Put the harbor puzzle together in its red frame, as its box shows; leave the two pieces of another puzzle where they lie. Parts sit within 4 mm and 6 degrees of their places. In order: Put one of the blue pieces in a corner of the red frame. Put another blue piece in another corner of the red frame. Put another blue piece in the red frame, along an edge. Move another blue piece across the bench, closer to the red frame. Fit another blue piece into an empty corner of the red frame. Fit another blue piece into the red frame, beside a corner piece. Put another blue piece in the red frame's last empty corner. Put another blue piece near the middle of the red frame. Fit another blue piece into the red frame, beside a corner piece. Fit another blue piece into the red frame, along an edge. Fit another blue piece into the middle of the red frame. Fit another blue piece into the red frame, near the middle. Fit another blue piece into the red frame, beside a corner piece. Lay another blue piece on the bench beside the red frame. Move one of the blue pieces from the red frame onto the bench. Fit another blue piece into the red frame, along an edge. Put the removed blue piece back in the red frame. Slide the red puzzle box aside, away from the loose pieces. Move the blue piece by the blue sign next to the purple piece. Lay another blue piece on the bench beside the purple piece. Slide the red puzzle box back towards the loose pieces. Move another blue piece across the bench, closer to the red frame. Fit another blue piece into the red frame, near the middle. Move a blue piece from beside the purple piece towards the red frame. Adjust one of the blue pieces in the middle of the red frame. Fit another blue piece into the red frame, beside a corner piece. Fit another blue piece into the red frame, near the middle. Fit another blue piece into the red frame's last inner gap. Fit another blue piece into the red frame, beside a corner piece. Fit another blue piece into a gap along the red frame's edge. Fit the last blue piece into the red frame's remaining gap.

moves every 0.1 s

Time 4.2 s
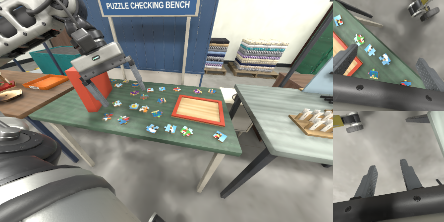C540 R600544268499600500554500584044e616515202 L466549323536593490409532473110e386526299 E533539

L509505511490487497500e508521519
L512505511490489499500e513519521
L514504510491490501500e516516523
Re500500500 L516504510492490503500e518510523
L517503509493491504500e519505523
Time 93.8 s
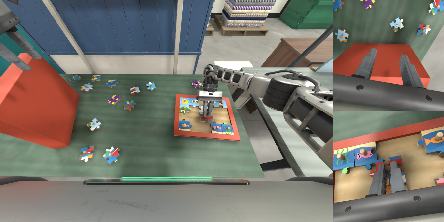C557 R547627322495571429400500507010e576558300 L396554326501600500507500400044e371516260 E500557

R499504501
R500504500
R500505499
R500505500
R500506500
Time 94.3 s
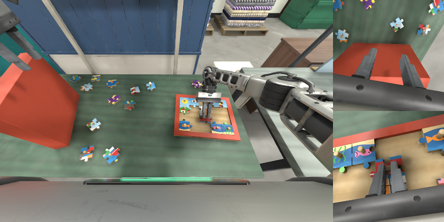C557 R547630322496571429400500506010e574560300 L396554326501600500507500400044e371516260 E500557

R500505500
R500503500
hold
hold
R500501500500500500517
hold
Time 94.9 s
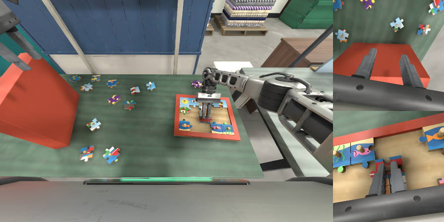C557 R547631322496571429400500506010e573560300 L396554326501600500507500400044e371516260 E500557

hold
hold
R500497500
R500490501
R498482500500501500517
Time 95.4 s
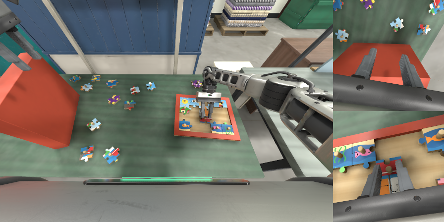C557 R547628322496571429400500506041e574560300 L396554326501600500507500400044e371516260 E500557

R493475498500502500500
R484474494501503500500
R475479490501504500500
R463486485501507500500
R452491481501509500500
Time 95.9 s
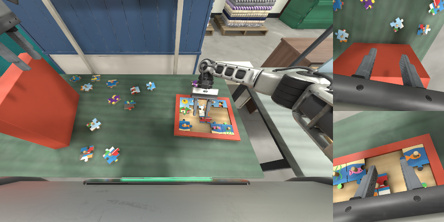C557 R534618317490572431401500515044e580556299 L396554326501600500507500400044e371516260 E500557

R444493478502511500500e497501501
R440495477502513499500
R438495477503515499500
R437496476503515500500
R438497477503516499500
